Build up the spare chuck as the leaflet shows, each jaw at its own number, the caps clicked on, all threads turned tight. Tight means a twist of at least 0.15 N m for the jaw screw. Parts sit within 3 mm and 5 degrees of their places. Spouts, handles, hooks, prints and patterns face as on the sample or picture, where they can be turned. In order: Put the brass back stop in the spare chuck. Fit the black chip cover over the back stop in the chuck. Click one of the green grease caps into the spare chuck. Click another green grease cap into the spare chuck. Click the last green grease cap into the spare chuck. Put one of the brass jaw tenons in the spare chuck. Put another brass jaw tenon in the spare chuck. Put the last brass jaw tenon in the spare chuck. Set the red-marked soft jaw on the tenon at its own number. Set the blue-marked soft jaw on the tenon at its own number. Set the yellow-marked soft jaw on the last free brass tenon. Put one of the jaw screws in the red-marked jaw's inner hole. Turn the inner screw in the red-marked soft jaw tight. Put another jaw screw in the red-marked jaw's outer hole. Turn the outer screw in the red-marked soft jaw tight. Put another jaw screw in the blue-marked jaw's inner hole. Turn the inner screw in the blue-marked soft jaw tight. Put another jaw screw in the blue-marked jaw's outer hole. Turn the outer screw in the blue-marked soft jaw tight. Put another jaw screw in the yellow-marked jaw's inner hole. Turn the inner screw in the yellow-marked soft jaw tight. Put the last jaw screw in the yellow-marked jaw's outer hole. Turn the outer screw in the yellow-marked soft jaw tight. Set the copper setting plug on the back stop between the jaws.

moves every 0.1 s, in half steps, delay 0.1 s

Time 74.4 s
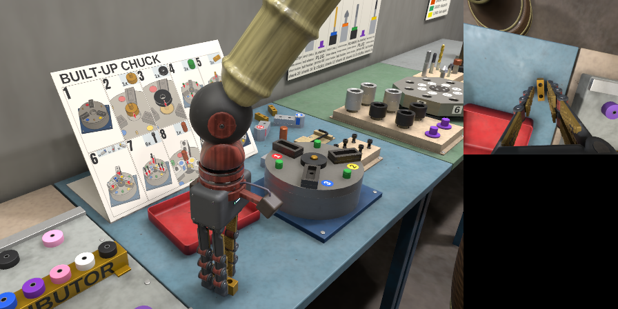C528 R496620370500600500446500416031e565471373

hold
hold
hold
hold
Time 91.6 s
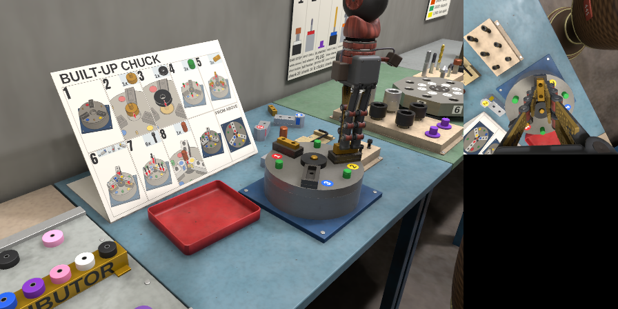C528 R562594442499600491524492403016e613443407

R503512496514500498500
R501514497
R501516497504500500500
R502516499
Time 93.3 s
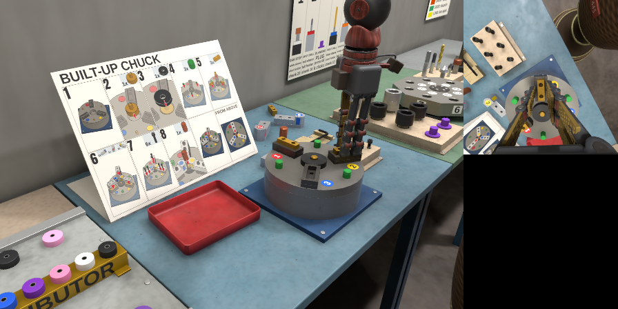C528 R562597442500600500524500403025e612443404

R502478508501502502500
R499470521501506502505
R491466546500512500500
R485470574500520500500
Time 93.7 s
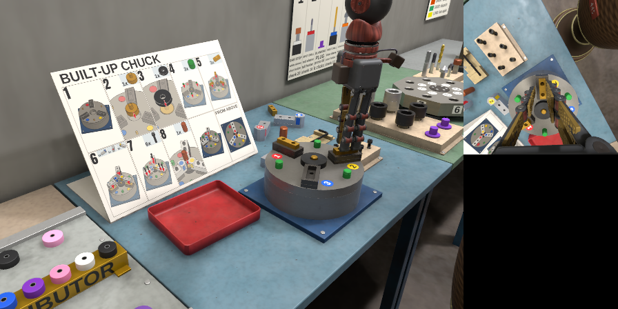C528 R562594443500600500522500402025e613442403

R479478599498530501500
R479484612499538503500
R477490622499544503500
R477496622501548502500
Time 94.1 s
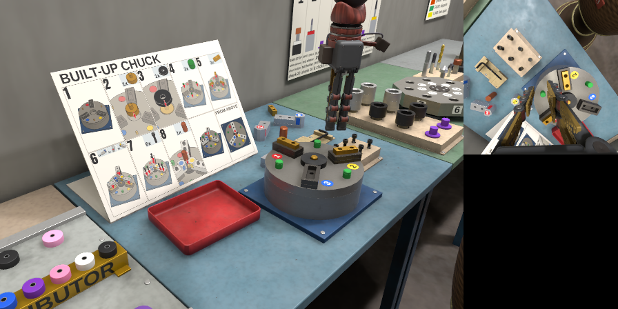C528 R558589462499600499503499400030e611444412

R475500623501550502500
R477504622502550504500
R477506622504552503500
R479510621504554503500
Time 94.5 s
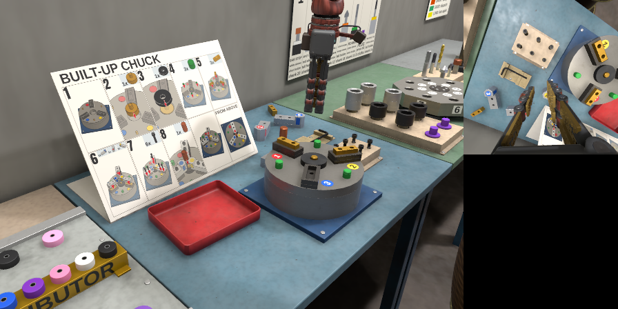C528 R552589487498600498470498405030e606452426

R474512621504556503500
R476516620502554504500
R476518620504554503500
R476522620504552503500
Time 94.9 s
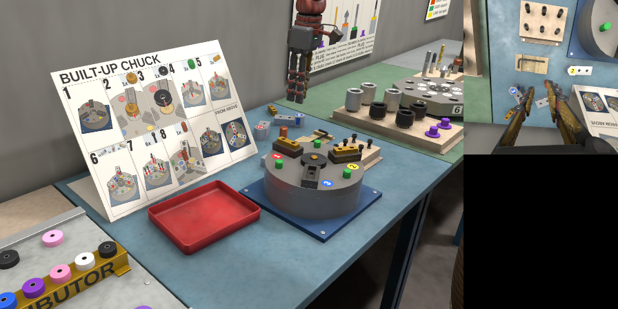C528 R547592512496600500436498423030e601464441

R475526619504552503500
R475530619504550503500
R476536616505546502500
R478542611505542502500
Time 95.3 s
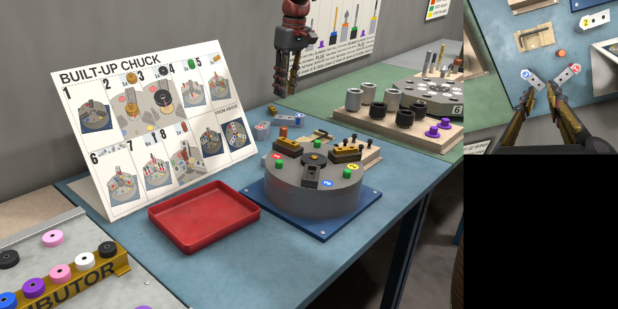C528 R541598536496600502413497451030e597482455

R479548595505536502500
R484550577504528503500
R490546549504518503500
R497538526504510503500
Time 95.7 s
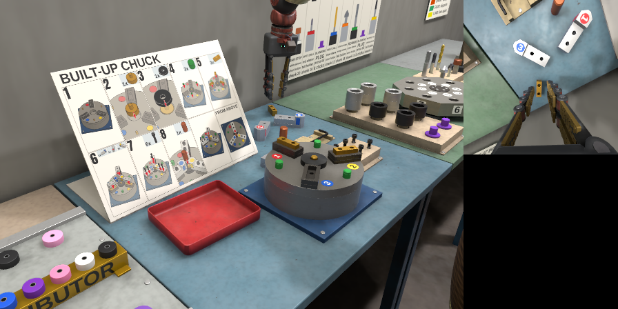C528 R537608556496600504403498474030e593506467

R499522507
R502508499503502501500
hold
R503500496
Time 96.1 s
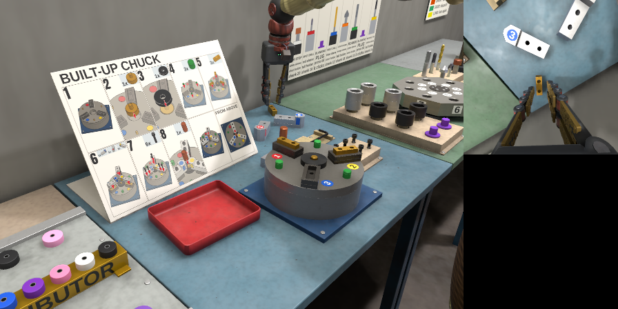C528 R536613560496600506402497479030e592514469

hold
hold
hold
hold
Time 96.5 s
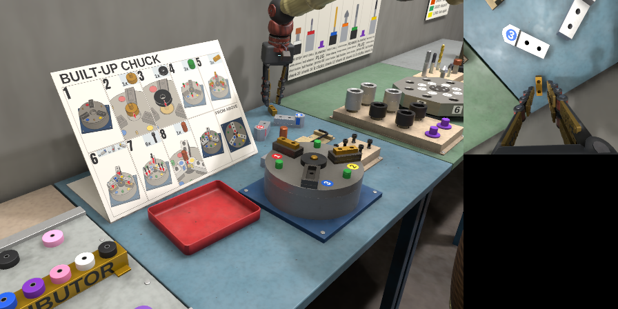C528 R536614560496600506402497479030e592514469

hold
hold
R505496496
hold
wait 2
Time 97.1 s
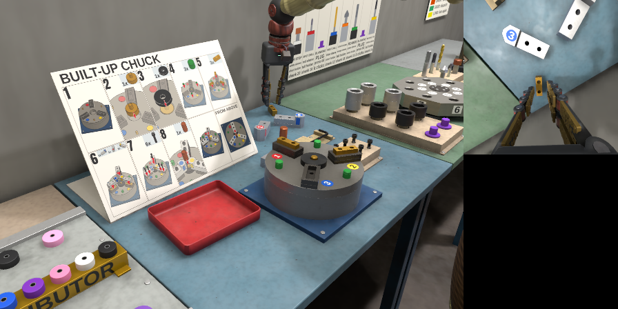C528 R536614560496600506402497479030e592513469

R505500497
R505504497
R508516498
R508524498
R506524499
